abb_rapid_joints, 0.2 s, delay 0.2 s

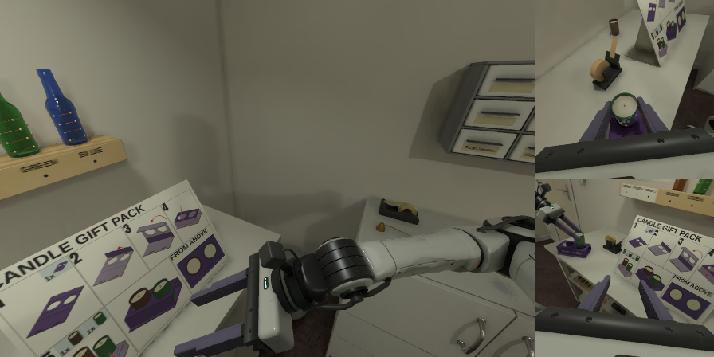R joints 66 56 -80 139 -122 35 19, 367 15 998, 30 81 -50, 94 -34 0, 65. L joints -36 7 78 136 -97 94 -44, 227 450 914, 70 -15 -70, -21 -98 0, 58. Torso joints 363. Base. Camera 155 -33 1361, 82 -32 -47, -36 -93 0
T_ROB_R: MoveAbsJ [66.4,56.2,-79.6,138.8,-122.2,34.9,19.0], vmax, fine, tool0;
T_ROB_R: g_MoveTo 65.5;
T_ROB_L: MoveAbsJ [-36.3,7.4,77.5,136.3,-97.2,93.7,-43.8], vmax, fine, tool0;
T_ROB_L: g_MoveTo 57.7;
Set_torso [363.0];
Set_base [0.0,0.0,0.0];

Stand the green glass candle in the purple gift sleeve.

T_ROB_R: MoveAbsJ [66.3,56.3,-79.6,138.8,-122.2,34.9,18.9], vmax, fine, tool0;
T_ROB_L: MoveAbsJ [-36.0,3.4,73.6,133.7,-101.0,90.9,-49.6], vmax, fine, tool0;
T_ROB_L: g_MoveTo 47.7;
